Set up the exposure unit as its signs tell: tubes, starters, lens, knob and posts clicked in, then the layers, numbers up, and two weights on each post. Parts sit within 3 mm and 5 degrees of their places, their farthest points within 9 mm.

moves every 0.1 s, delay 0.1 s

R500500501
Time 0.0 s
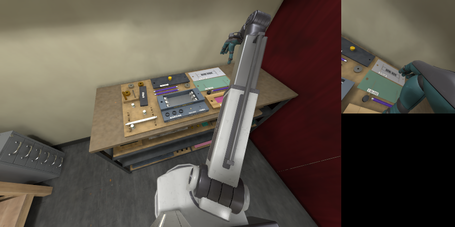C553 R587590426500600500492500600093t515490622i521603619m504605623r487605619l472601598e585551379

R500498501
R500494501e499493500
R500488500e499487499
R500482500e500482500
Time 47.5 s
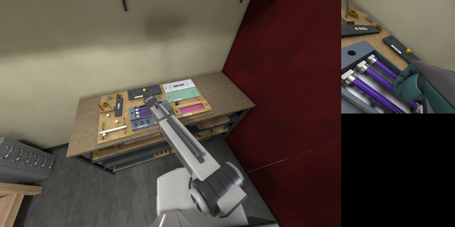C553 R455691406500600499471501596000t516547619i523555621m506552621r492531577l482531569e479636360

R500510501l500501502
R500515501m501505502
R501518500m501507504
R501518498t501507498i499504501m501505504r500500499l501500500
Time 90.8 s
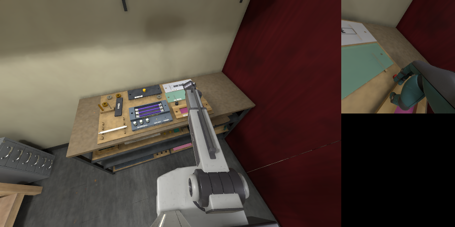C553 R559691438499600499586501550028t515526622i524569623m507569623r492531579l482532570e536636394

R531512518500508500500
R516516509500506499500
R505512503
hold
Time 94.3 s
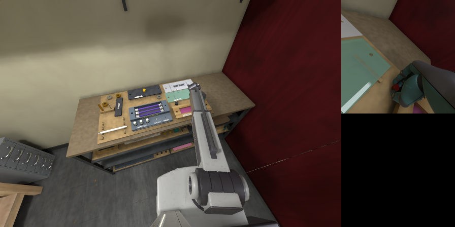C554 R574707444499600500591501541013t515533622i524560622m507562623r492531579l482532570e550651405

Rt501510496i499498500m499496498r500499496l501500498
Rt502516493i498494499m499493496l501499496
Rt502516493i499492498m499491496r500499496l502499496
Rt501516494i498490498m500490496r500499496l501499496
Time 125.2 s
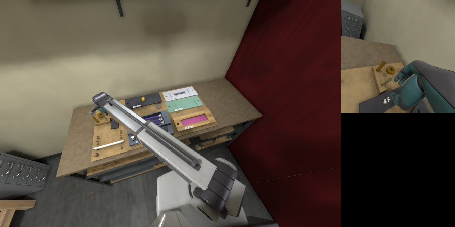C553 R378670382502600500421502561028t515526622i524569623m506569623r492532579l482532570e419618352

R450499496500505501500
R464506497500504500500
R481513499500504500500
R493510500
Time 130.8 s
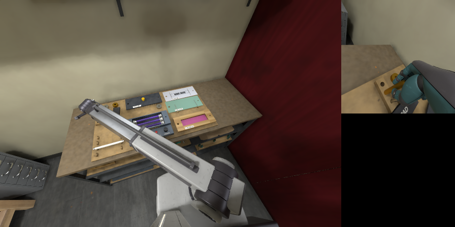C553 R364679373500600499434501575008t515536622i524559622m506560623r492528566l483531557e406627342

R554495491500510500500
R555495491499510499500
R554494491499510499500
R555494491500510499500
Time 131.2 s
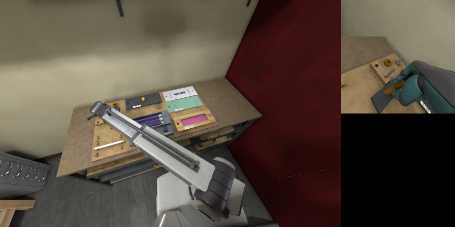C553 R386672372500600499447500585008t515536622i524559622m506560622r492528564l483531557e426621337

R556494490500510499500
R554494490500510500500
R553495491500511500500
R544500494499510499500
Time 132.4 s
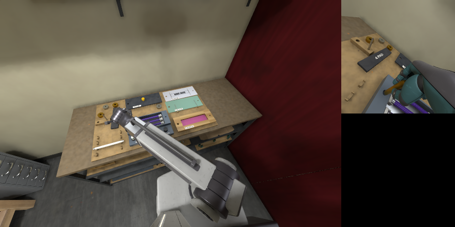C553 R423673365500600499472501596008t515536622i524559622m506560622r492528564l483531557e454621325

R501502501502500501500
hold
R501499501
hold
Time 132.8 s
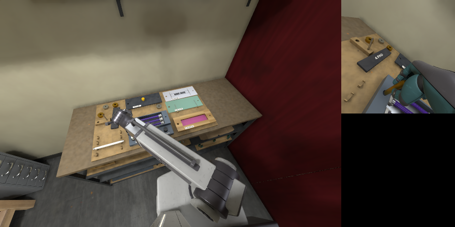C553 R423674365499600501472499596008t515536622i524559622m506560622r492528564l483531557e455622324

hold
R500500500500499501500
R500501500
R501502500
R501504500
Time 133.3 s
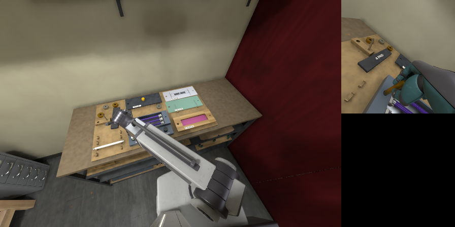C553 R423674365498600501471498596008t515536622i524559622m506560622r492528564l483531557e455623324

R501505501
R500504501
R501502501
R501500501
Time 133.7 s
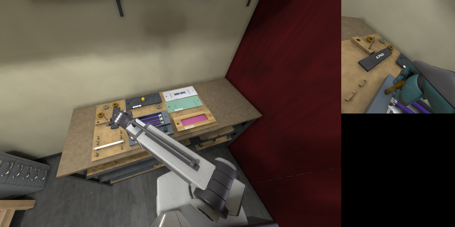C553 R423676365498600501471498596008t515536622i524559622m506560622r492528564l483531557e455624324

hold
hold
R501502501
R501505501
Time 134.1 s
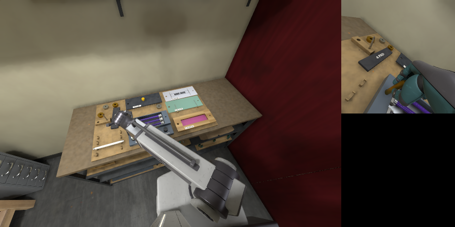C553 R423676365498600501471498596008t515536622i524559622m506560622r492528564l483531557e455624324

R501506501t499509496m500495498
R501505501
R501503501
hold
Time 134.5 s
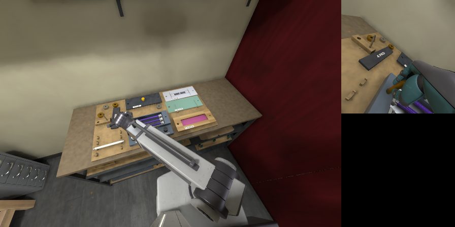C553 R423679365498600501471498596008t514536621i523559622m506560623r492528564l483531557e455626324

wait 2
R501500501t500505499i500498500m500497499r500500499
Rt501500500i500501500m500501500r500500501
Rt500499500r499500500
Ri500501500m500501500r500500499
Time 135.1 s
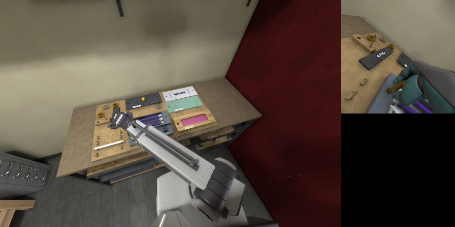C553 R423679365498600501471498596009t514536622i524559622m506561623r492528564l483531557e455627324

Rt500499500i500501500r500500499
Rt500499500i500502500m500501500
Rt500495500i500506500m500505500r500500501
Rt500493500i500508500m500506500r499501506l499501504
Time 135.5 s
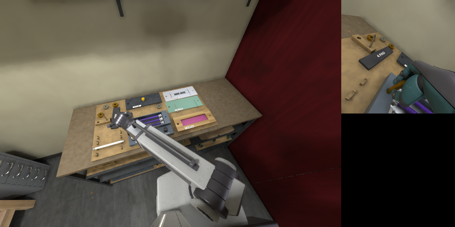C553 R423679365498600501471498596013t514534622i524561623m506563623r492528564l483531557e455627324

Rt501493500i500507500l500500506
Rr499503507l500500510
Ri500501500m501501500r500501504l500500506
Rr500501503l500501505
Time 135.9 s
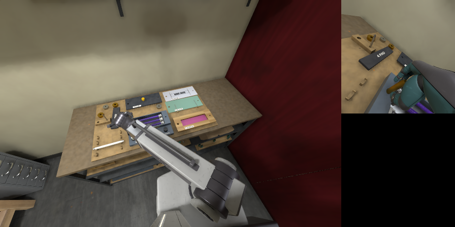C553 R423679365498600501471498596026t515527622i524569623m506568623r492530572l482531564e455627324

R501496501r500501503
R501489501r500501503
R501482501r500501503l500501502
R500477501499500500500l500500502
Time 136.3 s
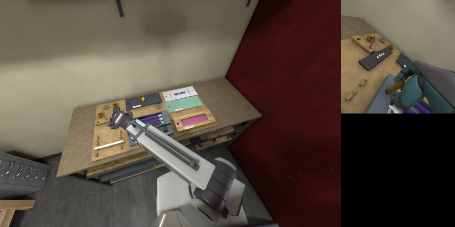C553 R423677365498600501471498596027t515527622i524569623m507569623r492531576l482532567e455625324

R500477501498500499500l500500503
R501481502
R501488502499500499500
R501494501l500500501
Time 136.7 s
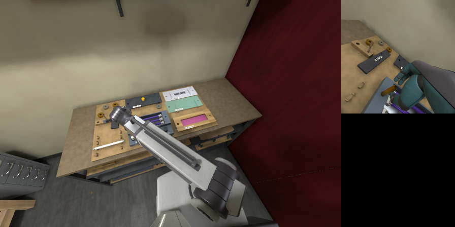C553 R423667365499600500471500596027t515527622i524569623m507569623r492532578l482532570e455617324

hold
hold
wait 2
R496492503t500501500m500498500
R490486505t500502500i500497500
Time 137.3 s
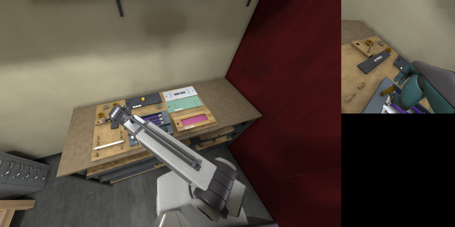C553 R423666365500600499471501596027t515527622i524569623m507569623r492532578l482532570e454616325

R476491510t501505499i500499500m500497499r500499499
R462500514500501500500t500501500i500501500m500499500r500499500
R454505517t500501500i500499500
R454505517t500506498i500497499m500497499r500500499l501500499
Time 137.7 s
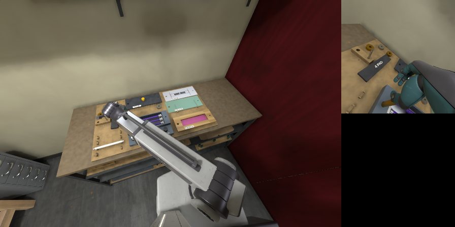C553 R415663368500600499471501596022t515529621i524567623m507566623r492531578l482532570e444613329

R455505517500500500500t500500501i500501500m499500500r499500500l500500501
R454505517t500499500i500501500
R454505517t501505499i499499500m500497499r500500498l501500500
R454505517t500498500i500502500m500501500r500500499l501501500
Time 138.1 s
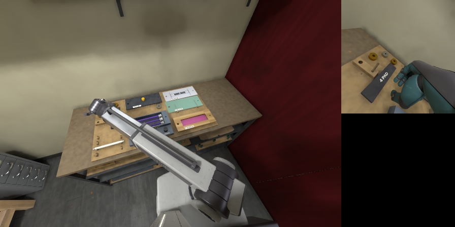C553 R395666375501600499472501596019t515532621i524567622m506565622r491531578l482532570e424615337

R456506517i500499501
R459508516
R473512511l500500501
R487515505
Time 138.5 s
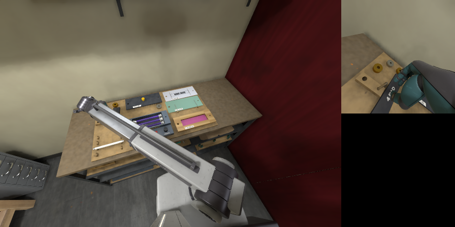C553 R372669383501600499472501596022t515530621i524567623m506566622r491531578l482532570e405617344

R496510502
hold
hold
hold
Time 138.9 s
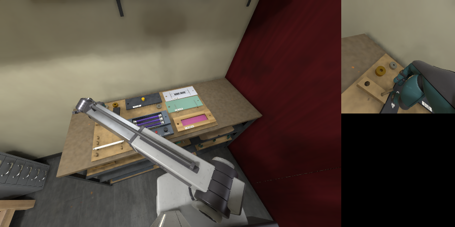C553 R369673384501600499472501596022t515529621i524566623m506566622r491531578l481532570e401621346

R502507500
R503515500
R502520500
R501521501
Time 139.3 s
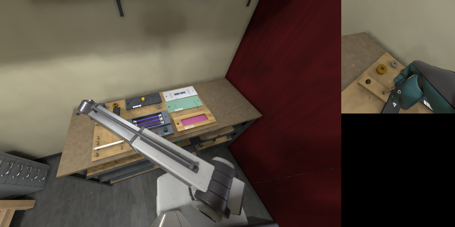C553 R369677384501600499472501596022t515529621i524566623m506566622r491531578l481532570e402624345

R500521501
R501520501
R501516501
R501512501
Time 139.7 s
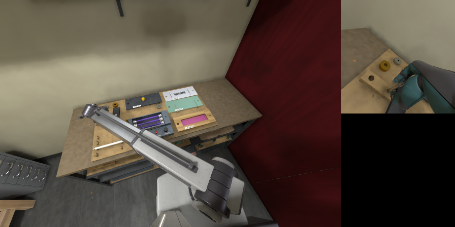C553 R369686384500600499472501596022t515529621i524566623m506566622r491531578l481532570e402632345

R501506501
hold
hold
Rt500501500i500495499
Rt500504501i500492499m500496501
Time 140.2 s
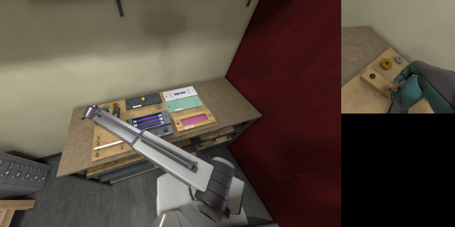C553 R369689384501600499472501596022t515529621i524566623m506566622r491531578l481532570e402635345

hold
Rt500504500m500496500
Rt500505500i500497500m500494500
Rt500505500m500494500
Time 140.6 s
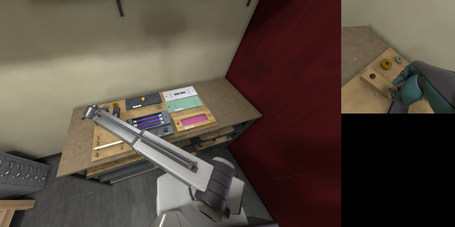C553 R369689384501600499472501596012t515533622i524559622m506562623r491531578l481532570e402635345

hold
Rt500502499i500498499m500498499
Rt500506497i500497499m500497498r500499497l501500498
Rt500502500i501500500m501499500r501500500l501500501
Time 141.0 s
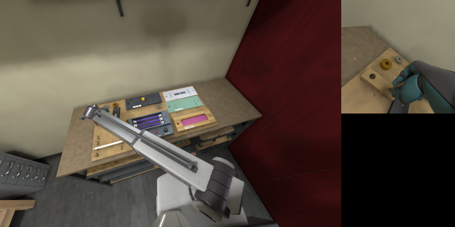C553 R369689384501600499472501596005t515537622i524556621m506557623r491531578l481532570e402635345

Rt500503499i500501500m500498499l501500500
Rt500505499i499499500m500497499r500499497l501500498
Rt500504499i499499500l501499496
R501498501t500503499r500499496
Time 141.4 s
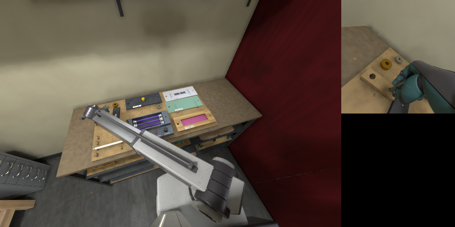C553 R369689384501600499472501596003t515539622i524557622m506557623r492531576l482532569e402635345

R501491501t500502499r500499496l501500497
R501483501r500499496l501500498
R501477500499501500500l501500498
R503474500499503500500
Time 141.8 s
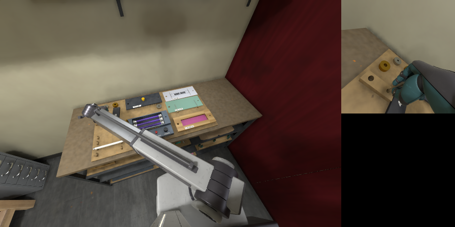C553 R369684384500600499472501596003t515538622i523556622m506557623r492529572l483531564e402632345

R512470501500509500500t500504499r500500498
R524469502500514500500t500505499i500499500m500497499r500500497l501500499
R538478502500515500500i500498500
R549490502500515500500m500496499r500500497l501500499
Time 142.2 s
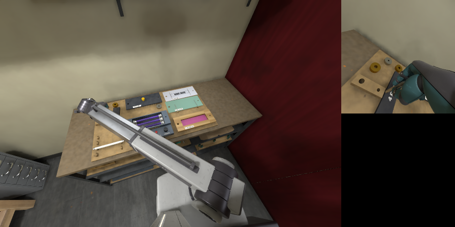C553 R376672384500600499487501599003t515539622i524556622m506557623r492529571l483531563e404621344

R555496503500515500500m500497499
R555499504500515500500t500503499i500499500l501500501
R555500503500515499500t500502499m500498499r499500500l500500502
R555499503499515499500i500501500r499501502l500501503
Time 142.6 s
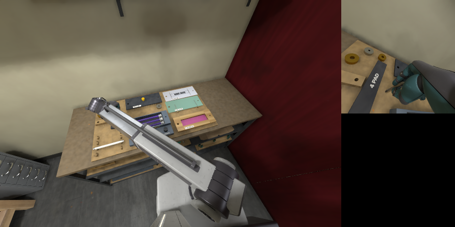C553 R399670384499600499509501600003t516539622i524556621m506557623r492529569l483531562e419619343

R555499503499515500500t499501499l500501504
R555499504500515500500r500501502
R555499503500515499500r500500502l501500503
R555499503500515499500t500502499
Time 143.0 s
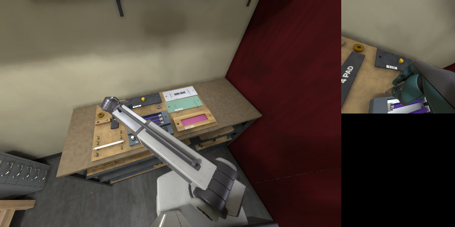C553 R422670385498600499531502595004t515538622i524557622m507557623r492530573l482531565e436619342

R556500503500515499500t500505499i499498500m500497499
R556500503499515499500t500506498r500500497l501500499
R555499503499515499500m499496498r500499496l501500497
R554499503500514499500
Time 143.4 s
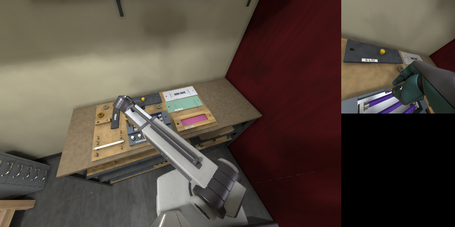C553 R446670385498600499551502586003t515539622i523556622m507557623r492530573l483531566e452618343

R555499503500514499500t500504499r500500496
R555500503500515499500m500497499
R555500504500515500500i500498499l501500499
R555500504500515500500t500505498r500500497
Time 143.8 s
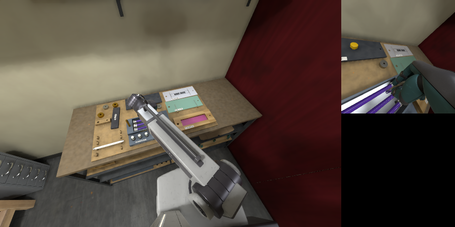C553 R469669386498600499568502573003t515539622i523556622m506556623r492530570l483531563e467618344

R554500503500515499500t500504499r500500498
R551502502499514499500
R535508502499512499500t500504498m500496498
R518514502500509499500t500505498r499500498
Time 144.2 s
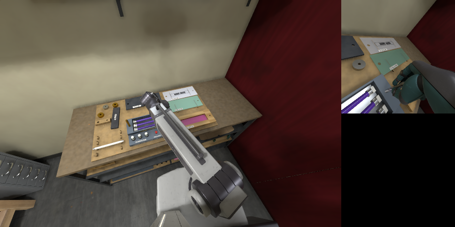C553 R486670389498600499581502558002t515539622i524556621m506556623r492530569l483531562e479618349

R507511502
R503504502500502500500t500503499i500499500m500497499r499500499
R501500501l501500501
Rt499503499l501500502
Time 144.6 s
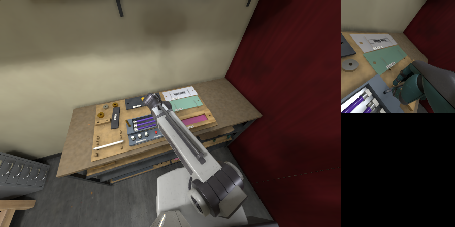C553 R493673386498600499586502552002t516539622i524556621m506556623r492530569l483531562e485621348

Rr500500501
hold
R501500501500499499500
R500501501501499498500
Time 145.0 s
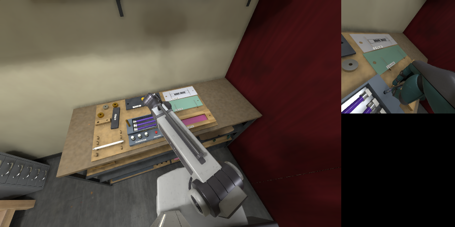C553 R489673389499600499585502553002t516539622i524556621m506556623r492529571l483531563e481621350

R499501501502500498500
R500501501501500499500
hold
hold
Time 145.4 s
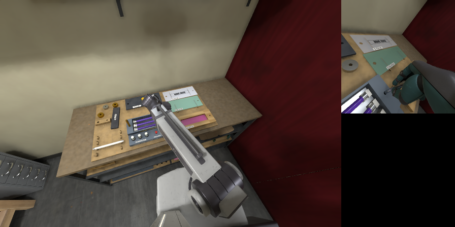C553 R492674386501600501585499552002t516539622i524556621m506556623r492529571l483531563e484622347

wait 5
R501501500
hold
R501502500
R501504501
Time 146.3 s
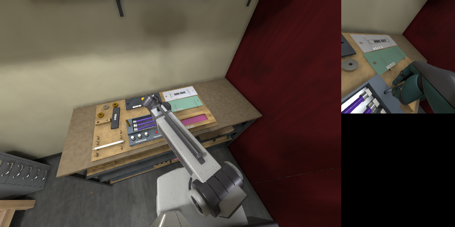C553 R488674389501600501585499553002t516539622i524556621m506556623r492529571l483531563e480623350

R501505501
R501505501
hold
hold
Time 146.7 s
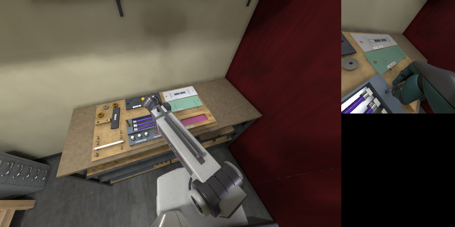C553 R488676389501600501585499553002t516539622i524556621m506556623r492529571l483531563e480624350

hold
R501503500
R501506500
R501507501
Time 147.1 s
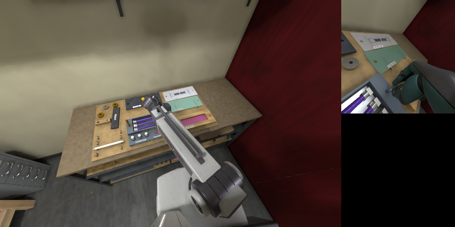C553 R488677389501600501585499553002t516539622i524556621m506556623r492529571l483531563e480625350

R501506502
R501503501
hold
hold
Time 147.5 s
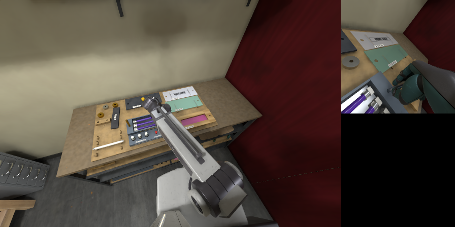C553 R488679389501600501585499553002t516539622i524556621m506556623r492529571l483531563e480627350

R501500501
Rt500502499i500499500m500497499l500500501
Rt500501500i500499500m500499500l500500501
Rt500499500i500501500m500501500l501500500
Ri500501500l501500500
Rt500499500i500502500m500501500
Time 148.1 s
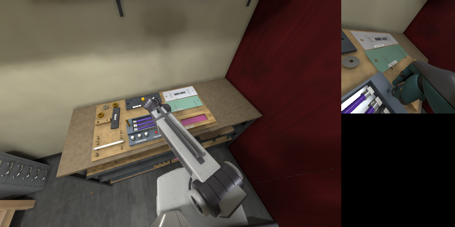C553 R488679389501600501585499553004t516538622i524556622m506556623r492529571l482530563e480627350

Rt500499500i500502500m500501500
Rt500497500i500503500m500503500
Rt500493500i500508501m500508500r500500502l500501502
Ri500508501r500501503l500501504
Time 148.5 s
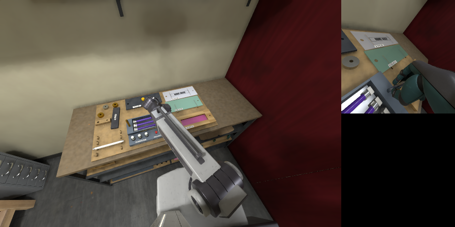C553 R488679389501600501585499553007t515536622i524559622m506558623r492529571l483530563e480627350

Ri500507501r500500504
Rr499501503l500501504
Ri500501500r499501503
R501499501i500499500l500501502
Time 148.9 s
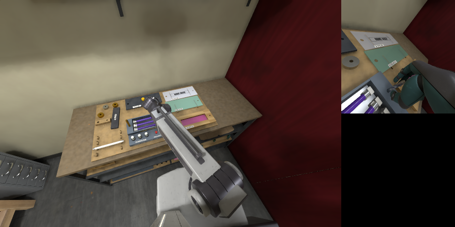C553 R488679389501600501585499553021t515530622i524567623m506565623r492530575l482531567e480627350

R501493501i500498500r500501502l500501502
R501486500l500501502
R501480500
R501476501499500500500
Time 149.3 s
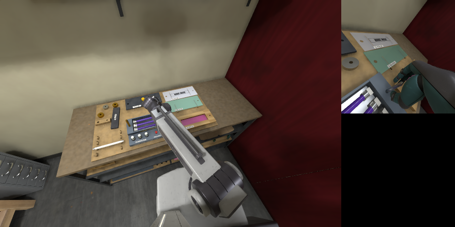C553 R488676389501600501585499553021t515530622i524566623m506565623r491531578l482532569e480624349

R502479501499500501500l500500501
R502484501499500501500
R501491501499500501500
R501497501
